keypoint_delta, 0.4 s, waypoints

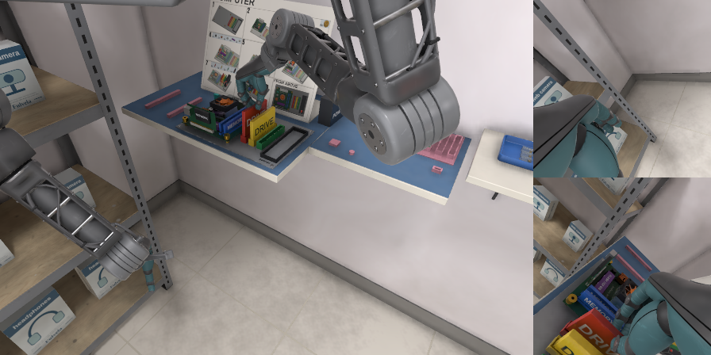R -31 391 762, 8 99 10, -86 1 51, 4, tips 14 37 124, 23 56 125, 6 55 124, -10 43 55. L -306 732 499, 0 100 -1, 34 -1 -94, 96, tips 15 12 123, 21 -106 124, 4 -106 125, -13 -107 122. Camera 1364, 0 64 77, 100 0 0

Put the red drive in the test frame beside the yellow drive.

R501505501496499502503499497t501524490i498490496m499488494r500500500 L500500499
